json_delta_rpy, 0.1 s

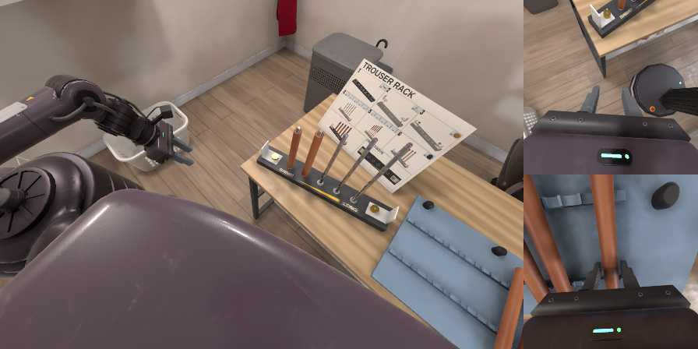R 355 -710 31, 0 0 -100, -21 -98 0, 35. L 301 413 191, 35 -35 -87, -71 -71 0, 41. Base. Head 31 60. Camera 111 33 697, 43 26 -87, 51 -86 0

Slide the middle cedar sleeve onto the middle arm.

{"right": {"position": {"x": 0.1, "y": 0.0, "z": -0.3}}}
